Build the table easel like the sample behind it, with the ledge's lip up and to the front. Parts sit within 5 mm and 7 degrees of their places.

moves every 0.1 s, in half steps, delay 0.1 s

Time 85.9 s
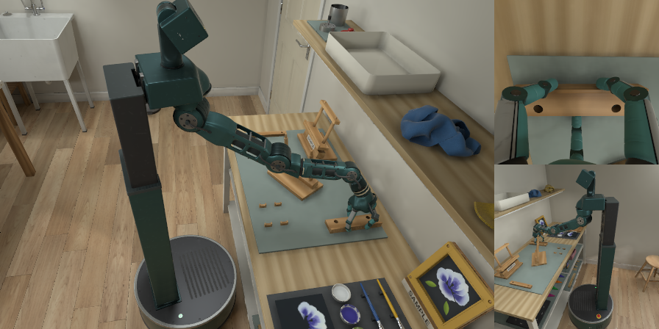C541 R620748457503599487405507532074t500458652i538522653m457525653e536685476

Ri488493497
Rt500507498i491495497
Rt500503500i493496498
hold
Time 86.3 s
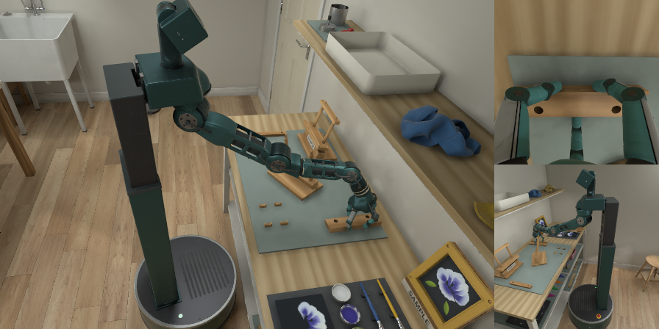C541 R620747457503599487405507532067t500463652i532519652m455526653e536685476

hold
hold
hold
R500502498
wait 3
R498494500
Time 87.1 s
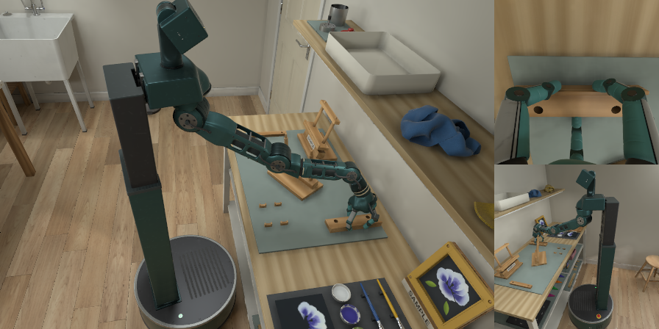C541 R620748456503599488405507532067t500463652i532519652m455526653e536685476

R498486500
R500474500
R502462500
R500458500
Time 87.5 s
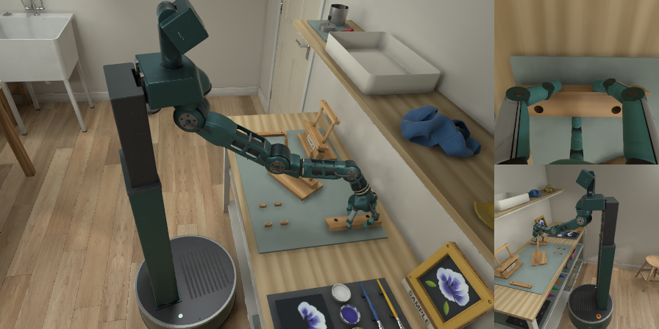C541 R620745456503599487405507532067t500463652i532519652m455526653e536686476

R500462500
R500478500
R500492500
hold
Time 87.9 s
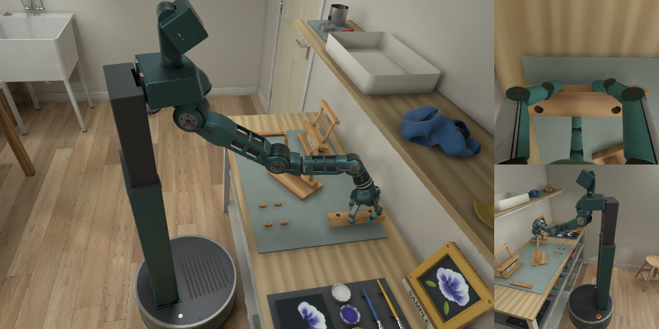C541 R620738456503599487405507532067t500463652i532519652m455526653e536685476

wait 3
R500498502
hold
R501496504
R500498500
R500498500
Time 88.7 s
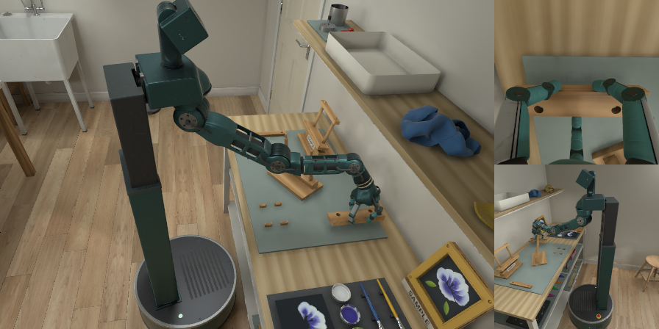C541 R620738456503599487405507532067t500463652i532519652m455526653e536685477

hold
R499494506504502499500
R498488518512508498500
R498482529516512498500
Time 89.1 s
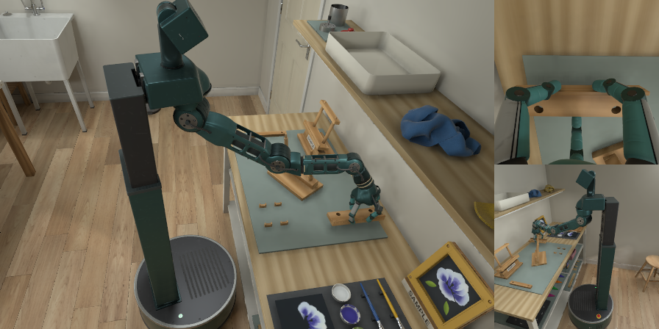C541 R620737457503599487405507532067t500463652i532519652m455526653e536685476

R498480531516512498500
R498482533518510498500
R498482531518512498500
R498482529518512500500
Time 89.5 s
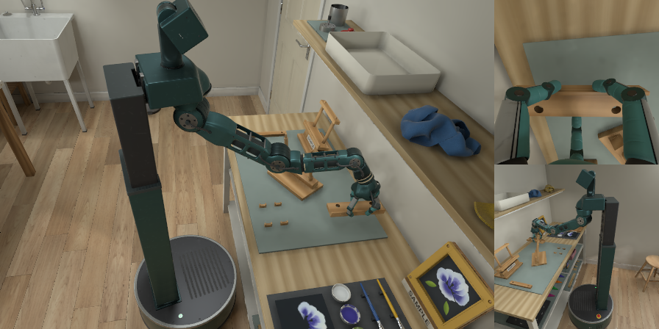C541 R620734464504600500409504541067t500463652i532519652m455526653e536685477

R500480528518512500500
R498478531518512498500
R497476537522514497500
R498474543526518498500
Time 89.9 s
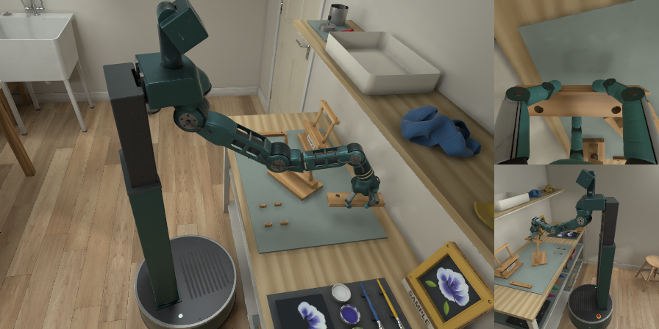C541 R620729471506599513413499550067t500463652i532519652m455526653e536685478

R498470547528520498500
R497468551530522498500
R495468553532522498500
R495466551530520500500
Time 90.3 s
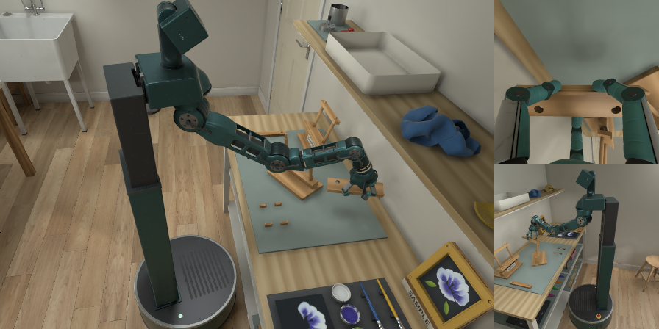C541 R619724480511595530420490559067t500463652i532519652m455526653e536686479

R495468551530520500500
R495468551530522500500
R495468549530522500500
R494466547532522500500
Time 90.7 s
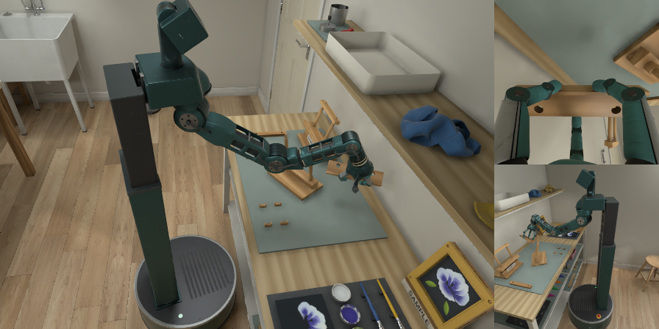C541 R618717492518585549431476568067t500463652i532519652m455526653e534689480

R492466547533522502500
R492466547531522504500
R492466545529522504500
R492466544529522506500
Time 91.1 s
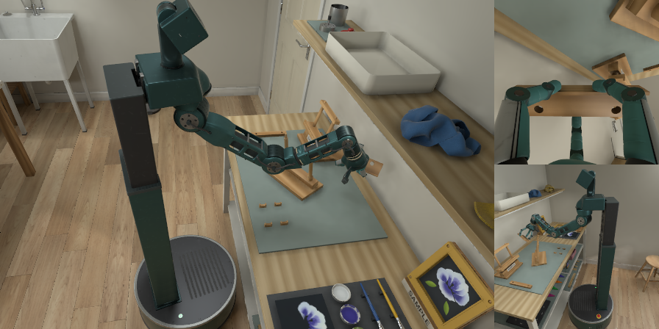C541 R617708505529570565445457571067t500463652i532519652m455526653e533691482

R492466544531520506500
R492466542531520506500
R489466540529522508500
R489466538530522510500
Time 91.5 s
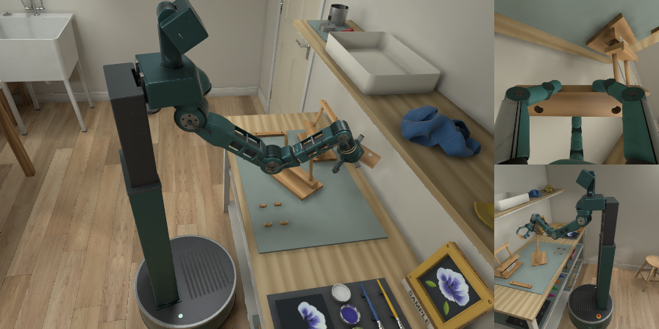C541 R616701514538556574458439567067t500463652i532519652m455526653e532694484

R489468536530520510500
R487470536530520510500
R487470536530520510500
R486470532530520512500
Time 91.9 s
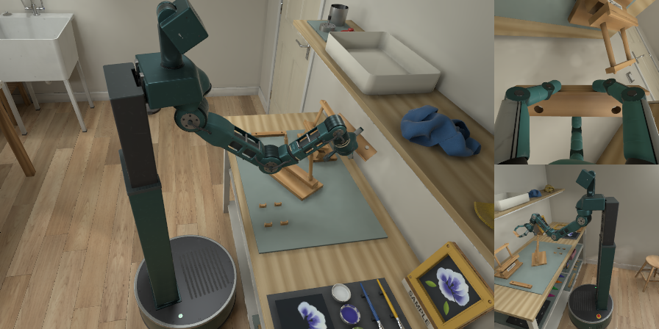C541 R613693523546542578474422557067t500463652i532519652m455526653e530696487

R486472530530520512500
R486474530528520512500
R486476530528520514500
R486476528528520514500
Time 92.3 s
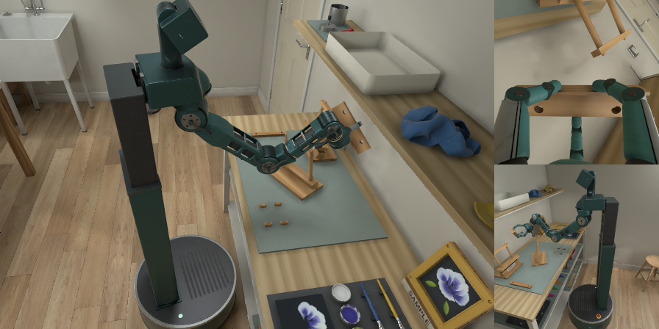C541 R611687530556530578490410542067t500463652i532519652m455526653e528698489

R485478526528520516500
R483480525528518516500
R481482525526518517500
R481486527527518519500
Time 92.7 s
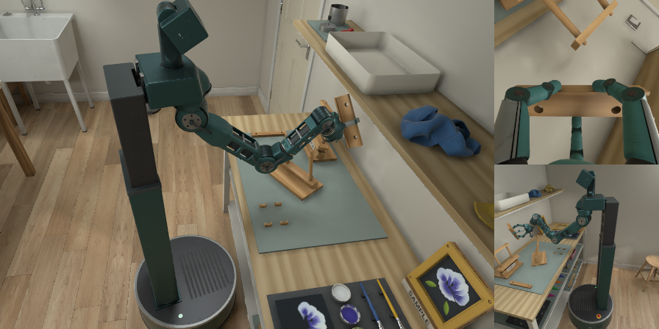C541 R608682536564521574507403522067t500463652i532519652m455526653e526700492

R479488525527518519500
R477492525525518521500
R475494526525518521500
R475498526525518523500
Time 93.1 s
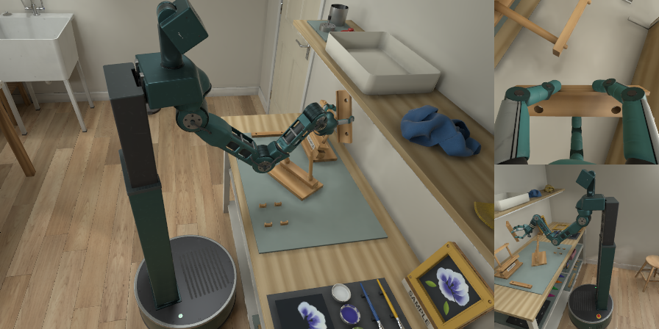C541 R603679541572517568523403500067t500463652i532519652m455526653e524703495

R473500526523516523500
R471502524523514523500
R469508524524514525500
R469510524522514527500
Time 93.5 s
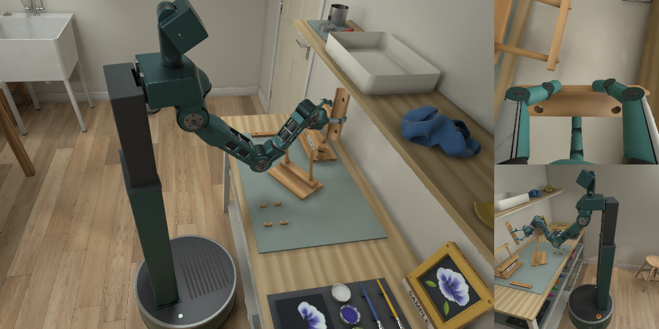C541 R598679546577518562536409481067t500463652i532519652m455526653e521705499

R465512525520514528500t500495501i504502501m508495499
R461518526518514528500t500492501i507504501m513493498
R459522526518514530500t500489501i509505502m516491498
R457524524516514530500t500491500i508505501m517490497
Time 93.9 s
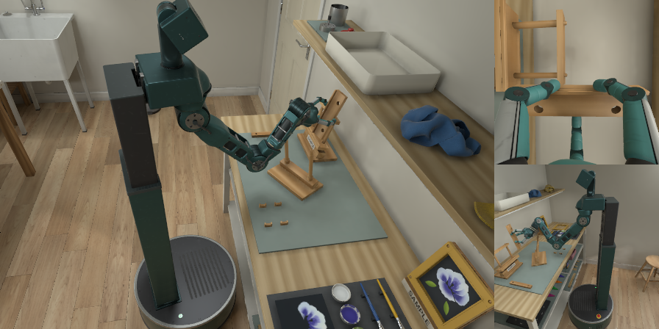C541 R590683552579526555552424461071t500459653i535520652m456525653e517708502

R455528524515512532500t500497500i503502501m517490497
R451532525513512533500t500505499i496498499m516490496
R449536525511512535500
R447538525509510535500
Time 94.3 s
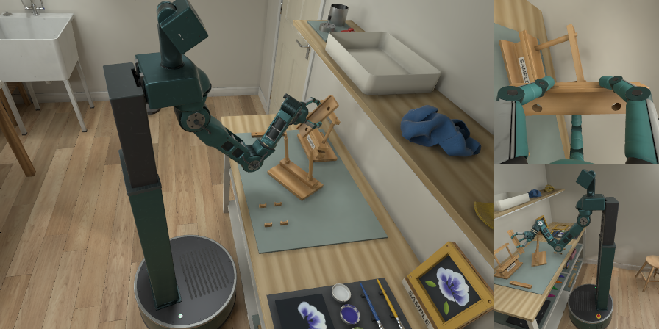C541 R580690558577539551564444447079t500452653i542524654m460523653e512711505

R443544524507510535500
R440548522503510536500
R438552521501508536500
R434554519499508534500
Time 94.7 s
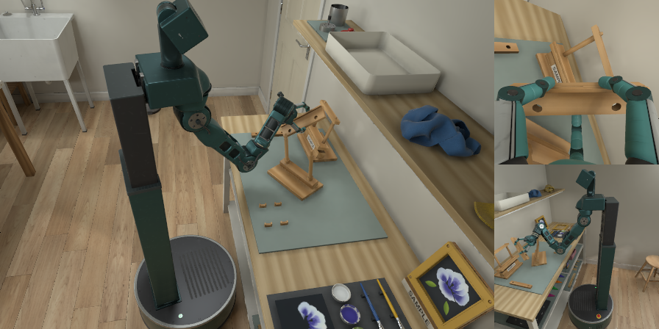C541 R567700563568556547571465439078t500452653i542524653m460523653e506715508

R432556517497510535500
R432556517495510535500
R429558516493508537500
R429560516491508538500
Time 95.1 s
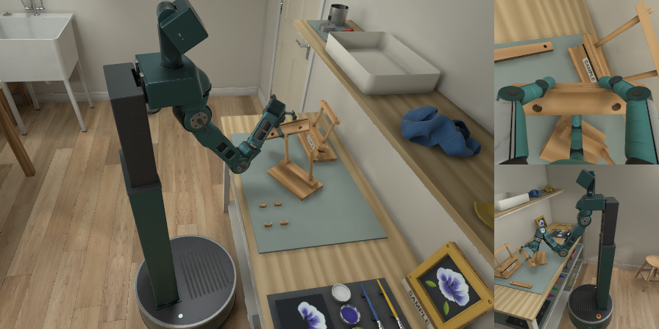C541 R552713567553574541573484434078t500452653i542524653m460523653e499719509

R429562514491508536500
R435556511492506531500
R447546509493504525500
R457538508493504521500
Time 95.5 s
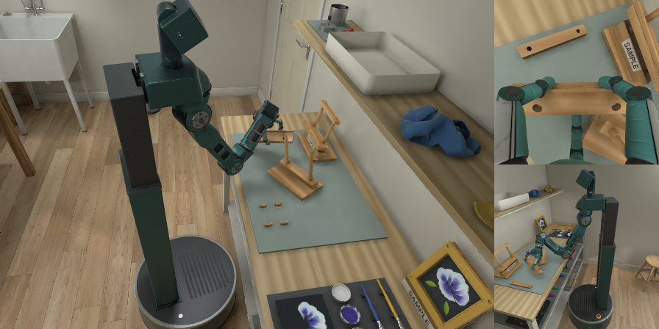C541 R536727570534588533572499430078t500452653i542524653m460523653e492722509

R460534505493504519500
R460534505493504519500
R460534505495504519500
R470526504496502515500
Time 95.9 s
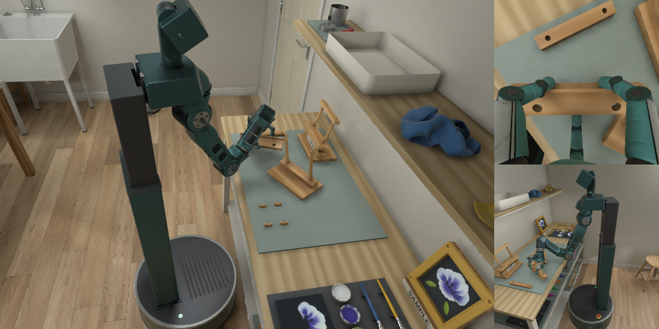C541 R526735571521594527569505428078t500452653i542524653m460523653e488724509

R486512502
hold
hold
hold
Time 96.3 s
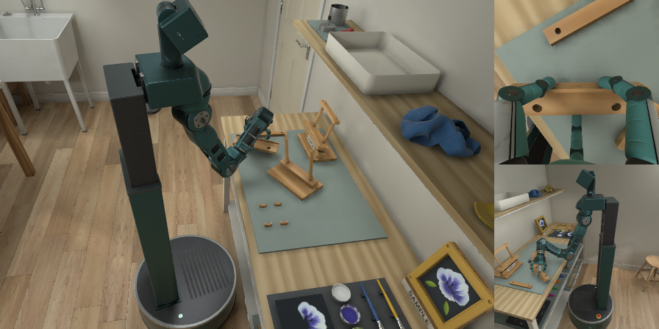C541 R522739572515596525568509427078t500452653i542524653m460523653e486724509

R500492500
R500482500e500484500
R500474500e498472498
R500466498e498464498
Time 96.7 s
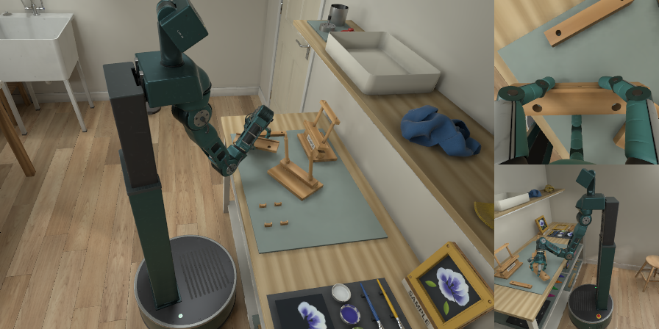C541 R522736572515596525568509427078t500452653i542524653m460523653e487723509

R500458498e500460502
R500448500e505456505
R500450500e505458503
R500456500e502460502
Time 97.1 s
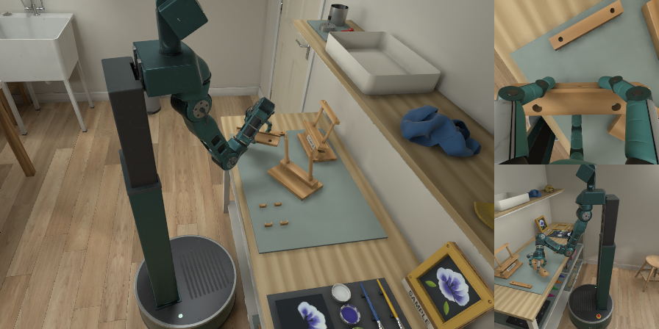C541 R522726572515596525568508427078t500452653i542524653m460523653e487714509

R500458500e500460500
R500458500e500460500
R500460500e498460500
R500460500e500460500
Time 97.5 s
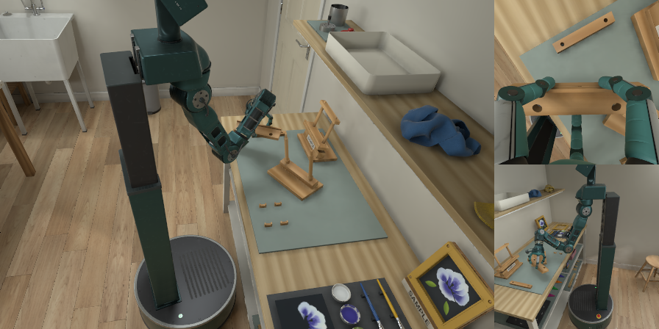C541 R522717572515596525568509427078t500452653i542524653m460523653e487705509

R500462500e498460500
R500460500e500460500
R498460498e498460500
R498458498e500460500
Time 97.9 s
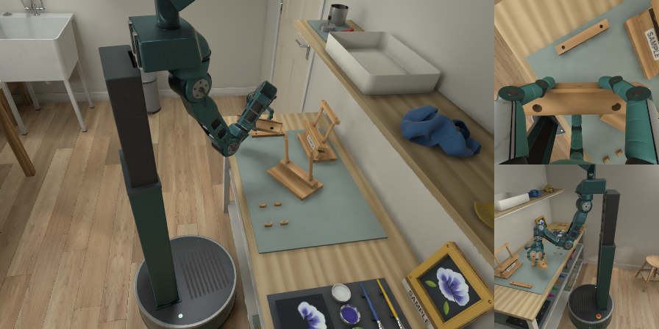C541 R522708572515596525568508427078t500452653i542524653m460523653e487696509

R500458500e500460500
R500458500e500458502
R500458500e500458500
R500458500e500458500
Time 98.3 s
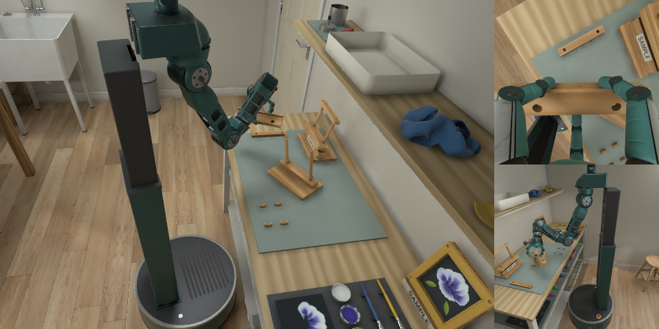C541 R522699572515596525568508427078t500452653i542524653m460523653e487687509

R500458500e500458500
R500458500e500458500
R500458500e500458500
R500460500e498460498
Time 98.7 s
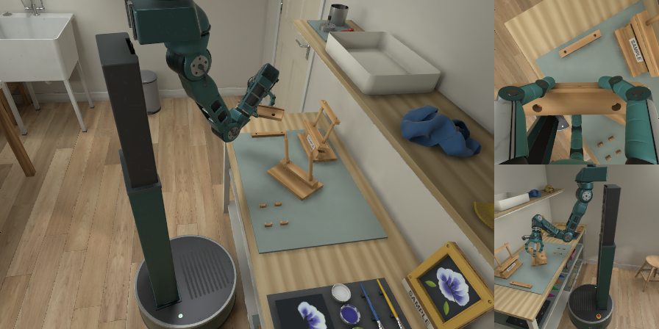C541 R522690572515596525568509427078t500452653i542524653m460523653e487678509

R500466498e495462497
R500476498e495468497
R500486500e498482498
hold
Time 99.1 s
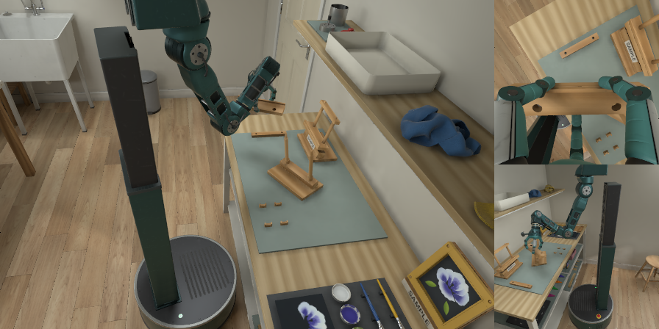C541 R522684572515596525568509427078t500452653i542524653m460523653e487670509

hold
R510496486500504500500
R522496471500510502500
R534496457500514502500
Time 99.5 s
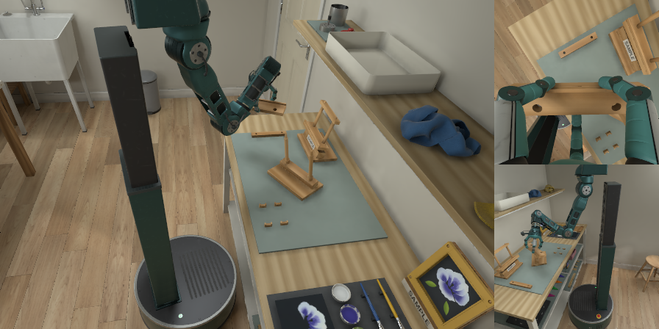C541 R524684570515596525566509426078t500452653i542524653m460523653e487669508

R543496446502516502500
R553498432502518502500
R560498423500522502500
R564496421501524504500
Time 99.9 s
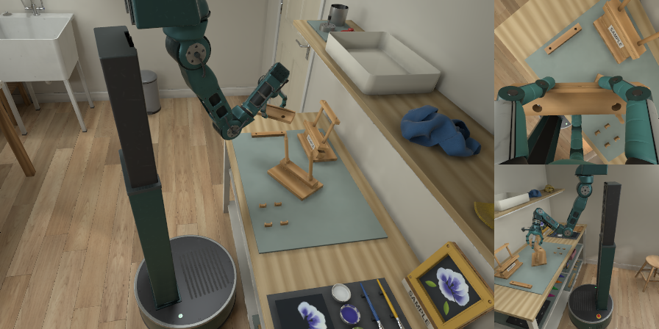C541 R533683559516596524558511419078t500452653i542524653m460523653e489670503

R564496421501524504500
R564498421500524502500
R564498421500524502500
R564496423502522502500
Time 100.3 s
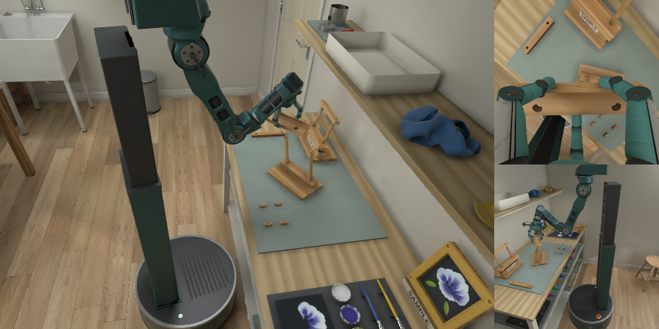C541 R549683539518596522539513409078t500452653i542524653m460523653e494670496

R562496423502522502500
R557500430500522502500
R546504441500518502500
R529512462500512500500
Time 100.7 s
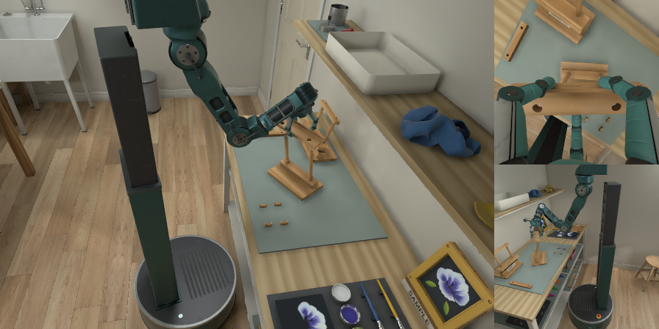C541 R562683523520596520524515404078t500452653i542524653m460523653e499667489

R513516480
R503512494
hold
hold
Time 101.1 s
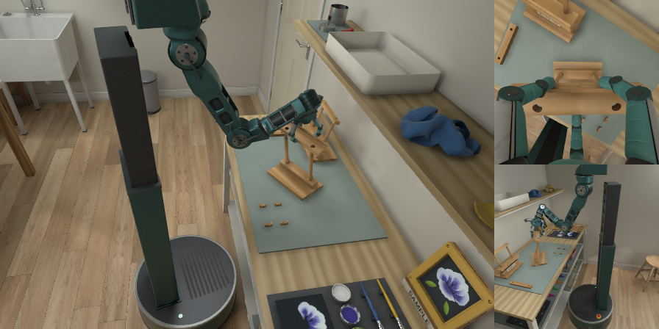C541 R565686519520596520521516403078t500452653i542524653m460523653e500667487

hold
R500498500500502500500
hold
hold
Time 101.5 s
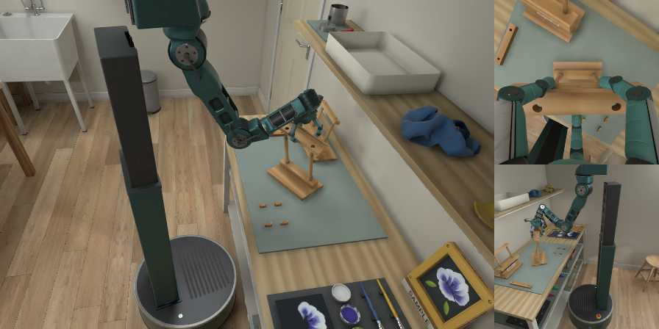C541 R565686519521596520520515403078t500452653i542524653m460523653e500667487

R494506499497498496500
R492514497497498492500
R494518499497500494500
R500520500
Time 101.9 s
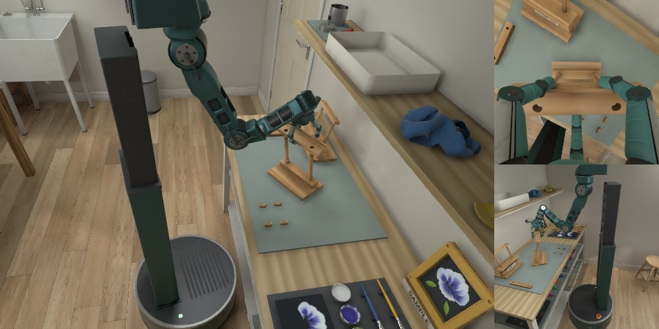C541 R564688519524595518521513403078t500452653i542524653m460523653e498669487

R503522495
R505522489502502500500
R505514491
R502506498
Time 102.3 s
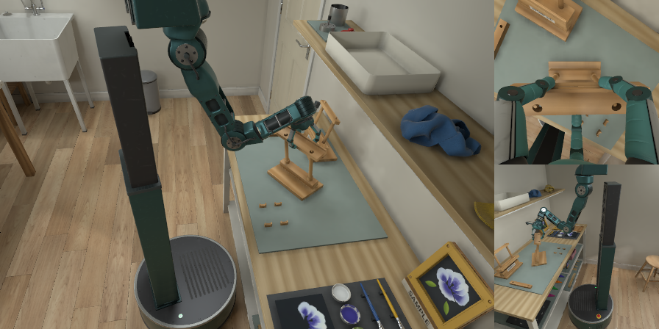C541 R564692518524595518520513403078t500452653i542524653m460523653e495670486

R499502504m502499499
R499502508500500500500m504498499
R499502506m505497498
R501504504m509495498
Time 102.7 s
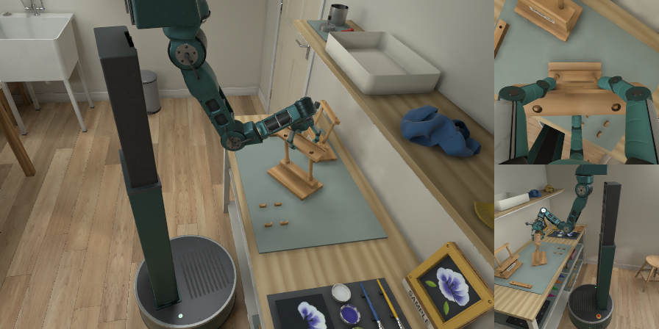C541 R565693518525595518520513403077t500455652i541523653m458524653e495670487

R502504502t500504500m512493498
R502506500m515491498
R500506500
R500508502
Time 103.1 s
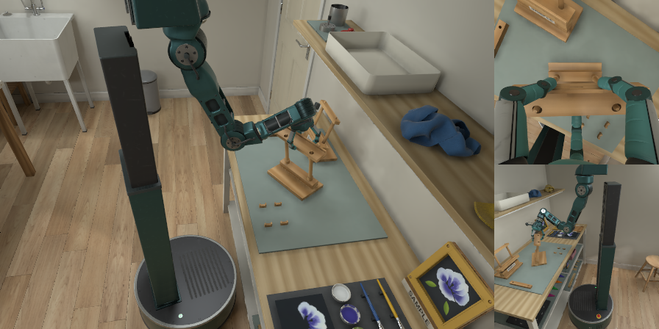C541 R565694519525595518520514403076t500455653i541523653m459524652e495670487

Rm504497501
Rm507496501
Rm509495500
Rm513493499
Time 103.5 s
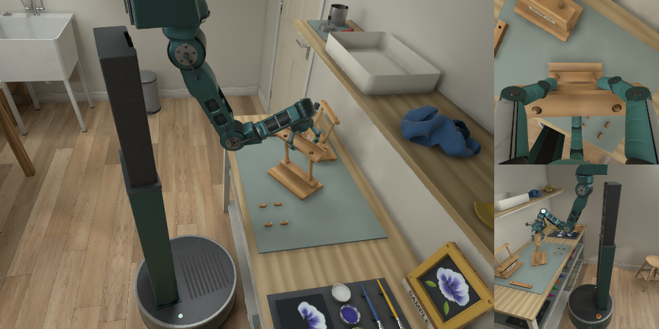C541 R565695519525595518520514403076t500456653i540523653m458524653e495670487

Rt500504499i496498499m516491497
Rt500503500m517490497
hold
hold
R502500502
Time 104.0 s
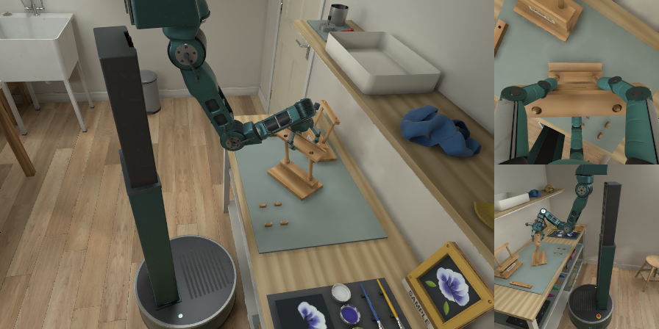C541 R565695519525595518520514403075t500456653i540523652m459524653e495670487

R505496503
R506496501
R507496495
hold
